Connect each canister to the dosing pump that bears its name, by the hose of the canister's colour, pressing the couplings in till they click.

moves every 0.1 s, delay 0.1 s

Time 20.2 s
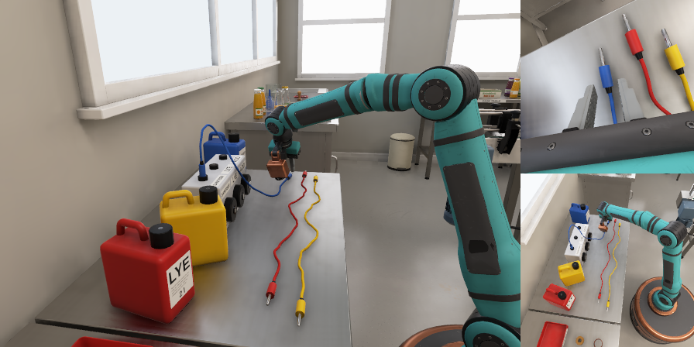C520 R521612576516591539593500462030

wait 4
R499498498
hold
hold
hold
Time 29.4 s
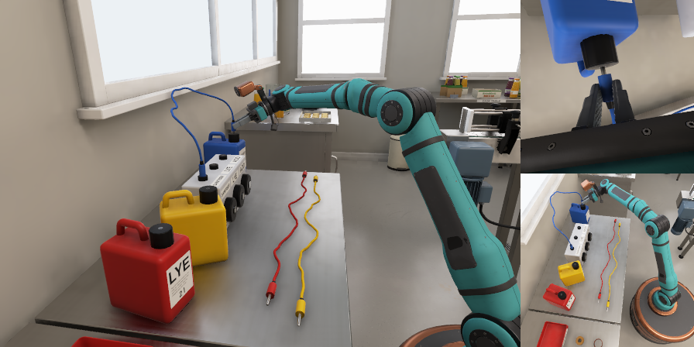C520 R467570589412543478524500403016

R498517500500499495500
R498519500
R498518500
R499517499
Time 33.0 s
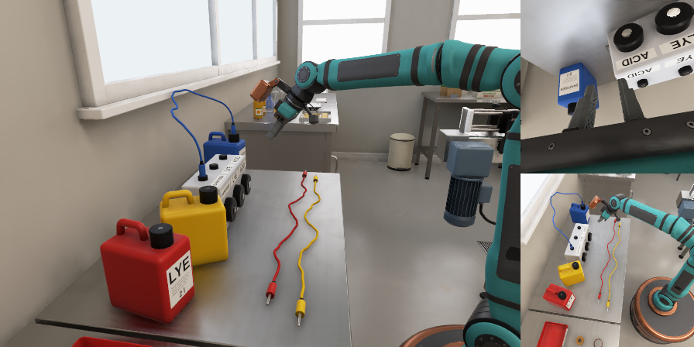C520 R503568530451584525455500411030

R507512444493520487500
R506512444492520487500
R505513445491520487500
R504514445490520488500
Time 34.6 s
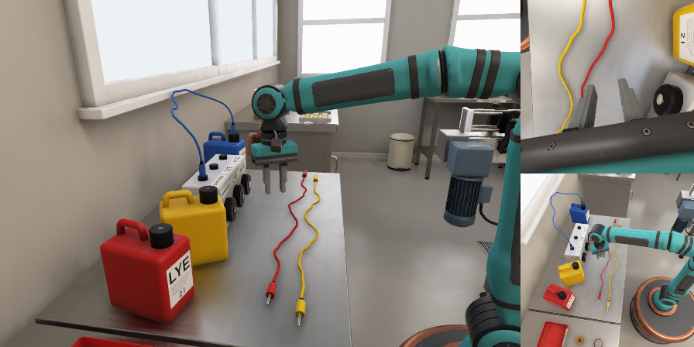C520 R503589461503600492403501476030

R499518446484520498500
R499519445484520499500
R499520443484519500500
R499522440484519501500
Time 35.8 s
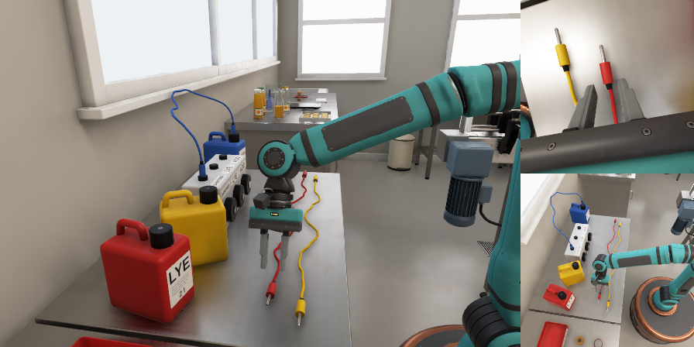C520 R499611410491591459402501521030

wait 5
R501499501
hold
hold
R501506498
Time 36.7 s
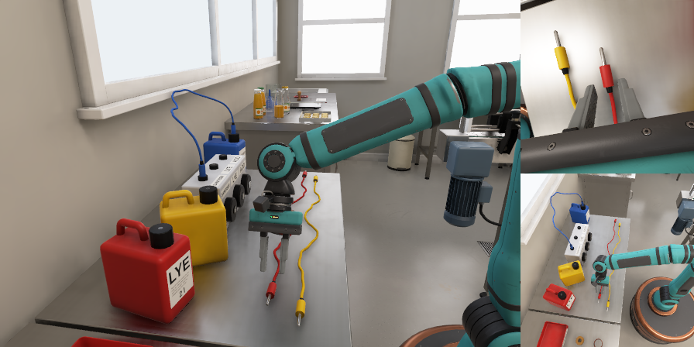C520 R499612410491590458402500521030

R501512495499501500500
R500519492
R500521490
R500518491
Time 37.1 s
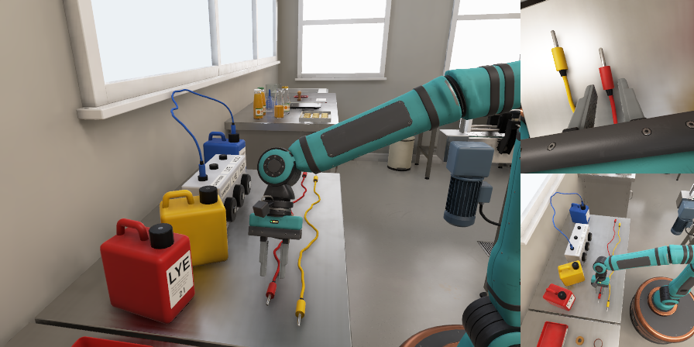C520 R499615408491590458402500522030

R500514493
R500508496
hold
R501501499
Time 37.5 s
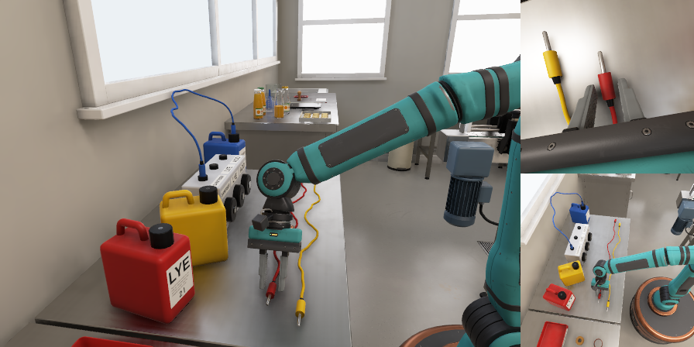C520 R498621406491590457402500522030

hold
R501499500500500500470
hold
hold
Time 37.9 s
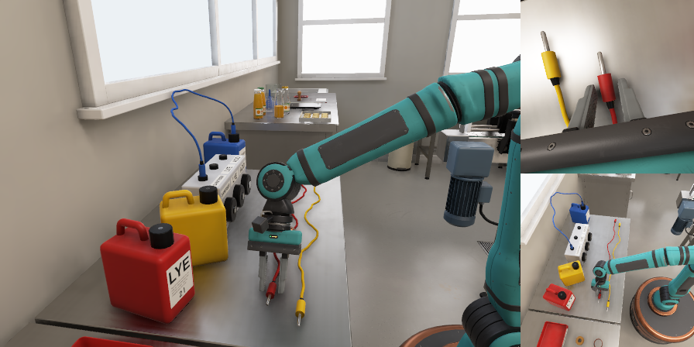C520 R498621406491590457403500522026

hold
R502496500
R502491501
R502484503
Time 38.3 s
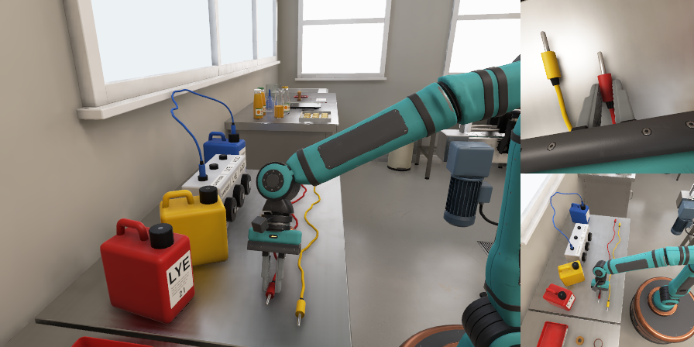C520 R498621406491590457403501522016

R502477505
R502478505
R501484504
R501492502
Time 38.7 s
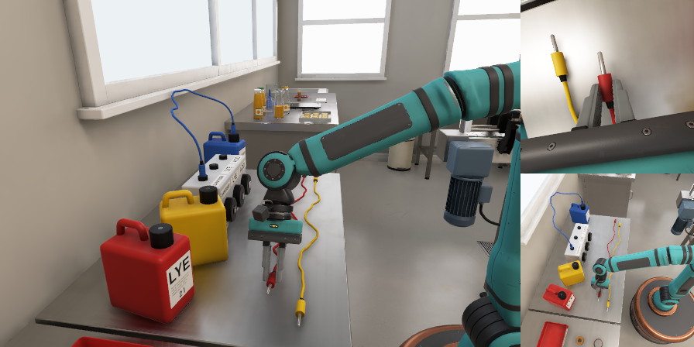C520 R499615407491590458403500522016

hold
hold
R500489499501500500500
R498478498503499500500
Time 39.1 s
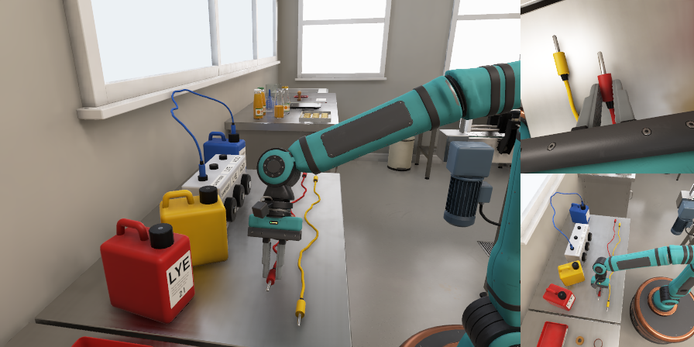C520 R499614407491590457403501522016

R493465496508497499500
R488458494513494498500
R485458492518492498500
R484462491520490498500
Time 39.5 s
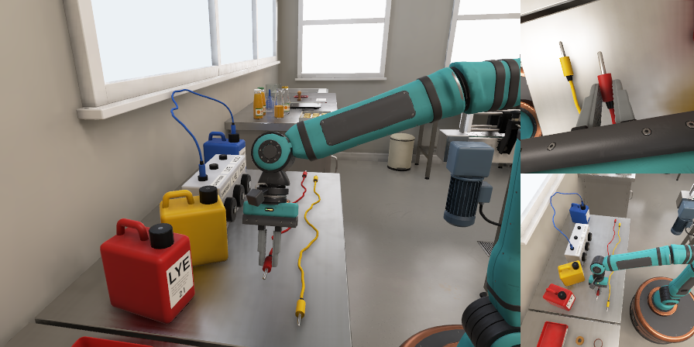C520 R496603406494594466402500519016

R485466491521490498500
R485468491522490499500
R486469491522490500500
R485470491522489500500
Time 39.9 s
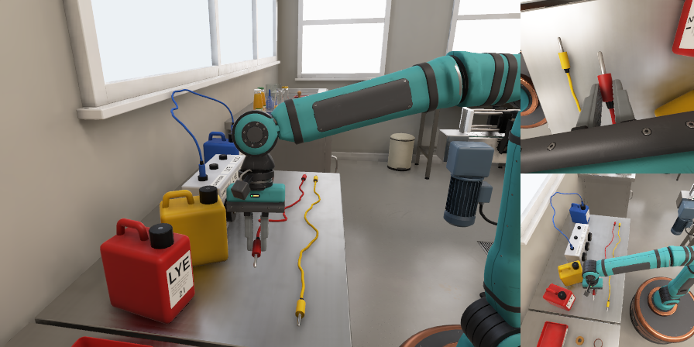C520 R490591403500600492400500506016

R485470491521489501500
R484470491521489501500
R484470491521490502500
R484470491522490503500
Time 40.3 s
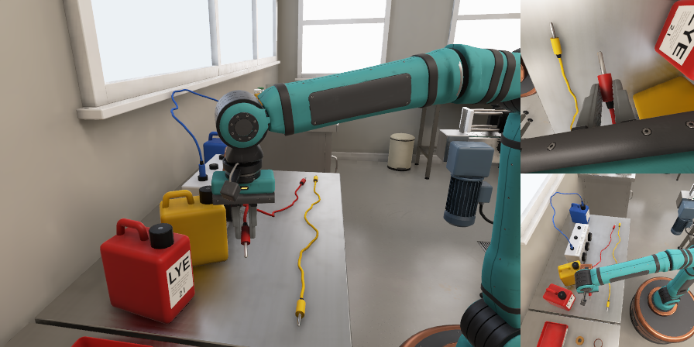C520 R485583401500599513400500495016

R484470491522490504500
R483471491522489504500
R482471492521489504500
R481472492521489505500
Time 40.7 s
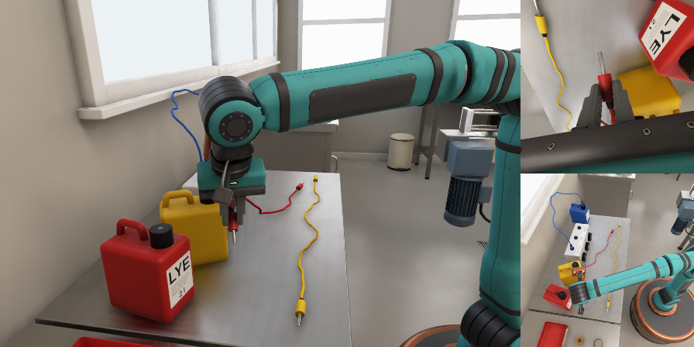C520 R479574398494593536401500483016

R480472493521490506500
R479473493521490507500
R477474494521490508500
R476475495521489508500
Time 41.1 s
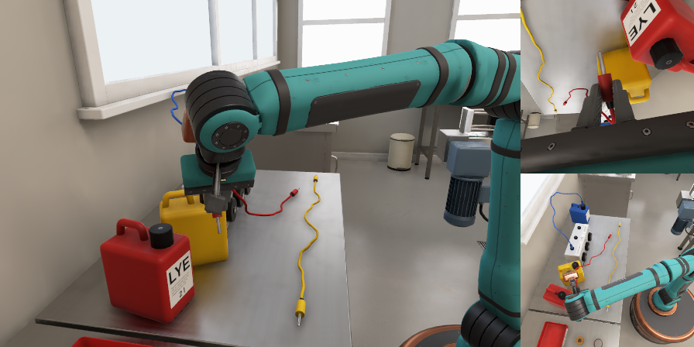C520 R471564395483580558404501471016

R474478495520489509500
R472481496520489509500
R469484498520489510500
R466488500519489510500
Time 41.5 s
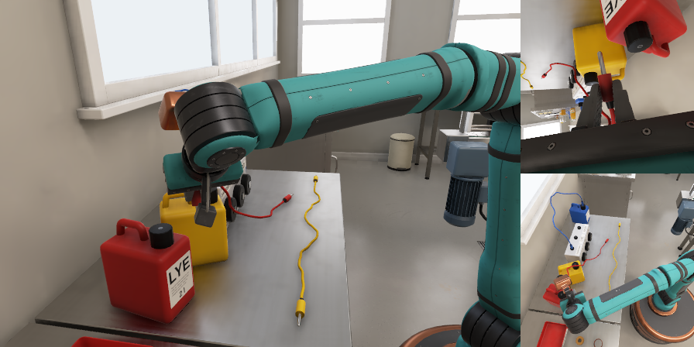C520 R463559394470565570408500461016

R462495503517490510500
R460503505515492509500
R466510507510494506500
R476513508506497504500
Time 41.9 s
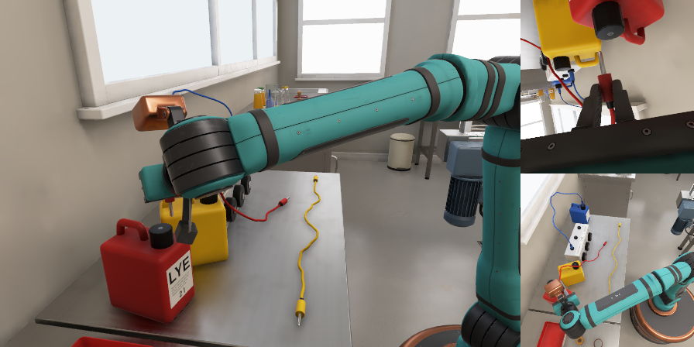C520 R449558396456546578413501451016

R488510506
R496505504501499501500
hold
hold
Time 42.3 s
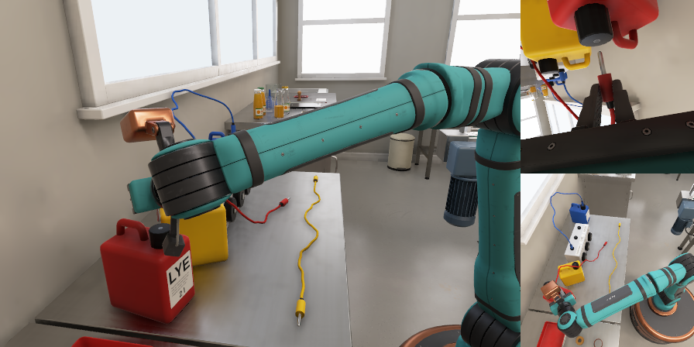C520 R445561398455543578414501449016

hold
hold
R502502500
R502507500501500501500
R502512500
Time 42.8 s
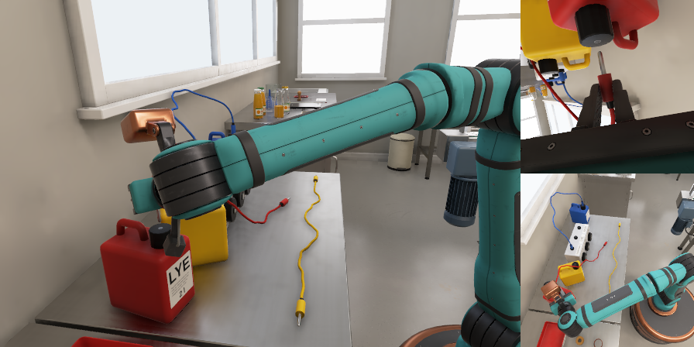C520 R445562398455543578414500449016

R501515500
R501517500
R501517500500500499500
R501515501
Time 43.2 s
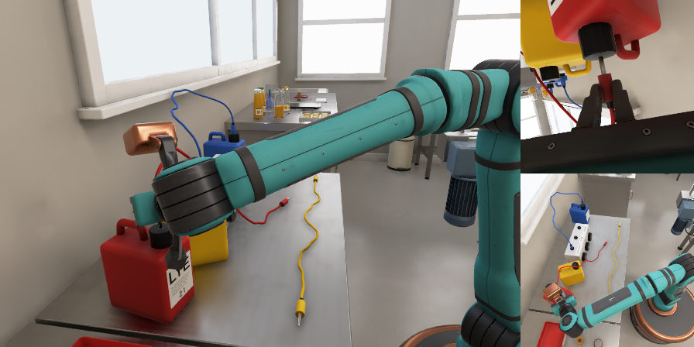C520 R445567397454542578414500449016

R501514501499500498500
R500514501
R500510501498501498500
R500511501
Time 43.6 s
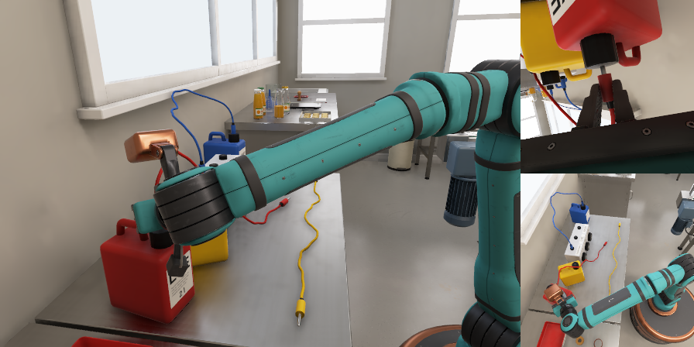C520 R446569397454542578414500449016

R500512501498501497500
R500513501498500497500
R500514501
R500517501
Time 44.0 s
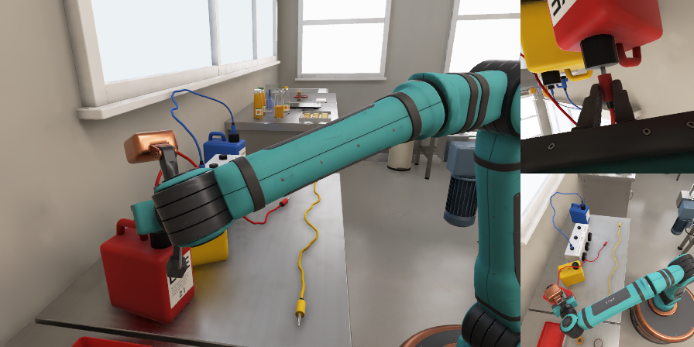C520 R445570397454542579414501450016

R500521501
hold
hold
R501506501499500499500
